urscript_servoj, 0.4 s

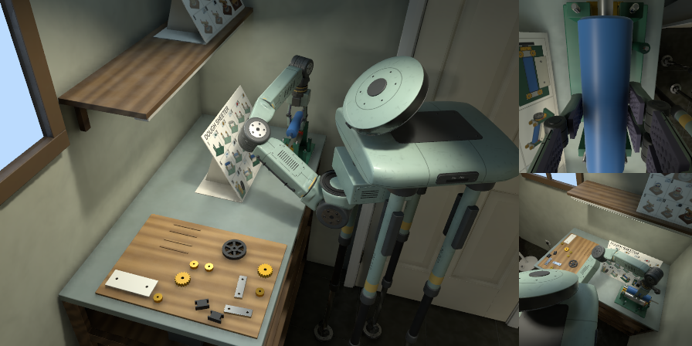R joints 30 118 69 93 60 107 -18, 271 -455 175, 0 0 -100, -90 43 0, 43. Torso joints 585. Base. Camera 653 1026 1082, -13 -78 -61, -99 14 3
servoj([0.5275, 2.0514, 1.2079, 1.6276, 1.0489, 1.8661, -0.3105])
rq_move(165)
set_torso([0.585])
set_base([0.000, 0.000, 0.0000])

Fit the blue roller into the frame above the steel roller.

servoj([0.5047, 2.0019, 1.2481, 1.7136, 1.0867, 1.8012, -0.3342])
rq_move(185)
set_base([0.000, 0.000, 0.0001])
